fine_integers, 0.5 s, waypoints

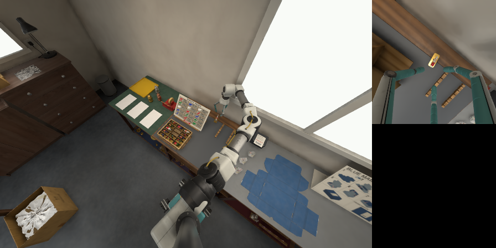R 340 -800 174, 0 1 -100, -95 -31 0, 59, tips 0 -36 200, 31 18 199, -31 18 200. Base. Head -44 58. Camera 40 -62 1140, 38 -36 -85, -69 -72 0
33975,-80006,17362,-25374,18448,76,5900,0,-3600,19983,3107,1770,19912,-3107,1804,19964,0,0,0,-7650,10130

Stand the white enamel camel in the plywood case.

33681,-80500,10990,-25389,18458,-18,5917,0,-3626,19976,3111,1780,19906,-3112,1815,19959,13,1,-2,-7631,10133
